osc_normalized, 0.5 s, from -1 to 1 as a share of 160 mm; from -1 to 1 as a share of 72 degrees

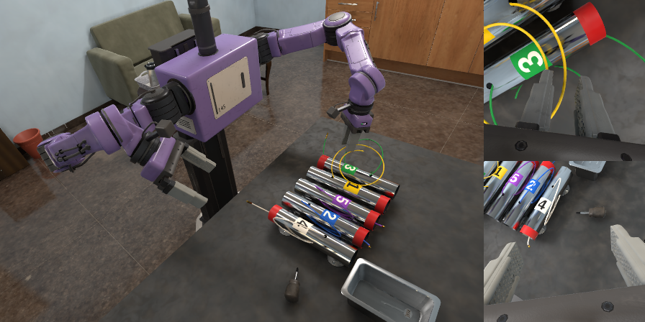R 411 -393 308, 58 40 -71, 57 -82 0, 94. L 520 92 125, -10 -10 -99, -75 67 0, 26. Base. Camera 801 -639 737, -55 52 -65, 76 64 -13

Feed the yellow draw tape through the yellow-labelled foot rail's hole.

[0.000, 0.000, 0.000, 0.000, 0.000, 0.000, -1.00, -0.003, -0.010, -0.024, 0.000, -0.001, 0.012, 1.00, 0.000, 0.000, 0.000]
